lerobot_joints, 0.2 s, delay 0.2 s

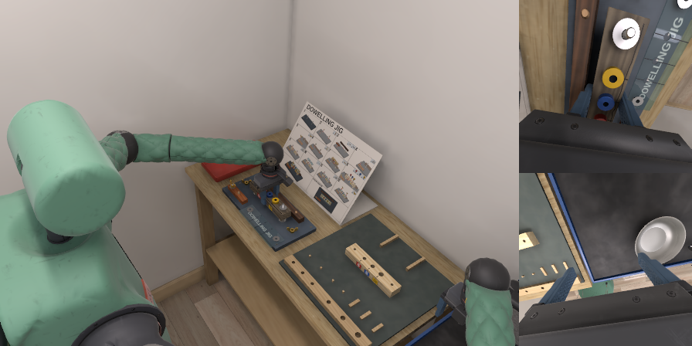R joints 59 49 -60 97 -109 97 -139, 811 -332 200, 0 0 -100, 0 -100 0, 110. L joints 42 56 -54 96 65 -87 -56, 754 435 57, 0 0 -100, -100 -2 0, 43. Torso joints 794. Camera 72 -575 1210, 41 65 -65, 85 -53 1
{"right_j1.pos": 59.1, "right_j2.pos": 49.4, "right_j3.pos": -60.5, "right_j4.pos": 96.8, "right_j5.pos": -109.3, "right_j6.pos": 96.8, "right_j7.pos": -138.9, "right_grip.pos": 100, "left_j1.pos": 42.1, "left_j2.pos": 55.8, "left_j3.pos": -53.6, "left_j4.pos": 96.1, "left_j5.pos": 64.7, "left_j6.pos": -86.8, "left_j7.pos": -56.2, "left_grip.pos": 39, "t1.pos": 793.6}

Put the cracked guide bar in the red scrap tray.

{"right_j1.pos": 59.1, "right_j2.pos": 49.4, "right_j3.pos": -60.5, "right_j4.pos": 96.9, "right_j5.pos": -109.3, "right_j6.pos": 96.8, "right_j7.pos": -138.9, "right_grip.pos": 100, "left_j1.pos": 43.2, "left_j2.pos": 56.6, "left_j3.pos": -52.8, "left_j4.pos": 97.5, "left_j5.pos": 65.8, "left_j6.pos": -88.7, "left_j7.pos": -55.7, "left_grip.pos": 30, "t1.pos": 793.7}
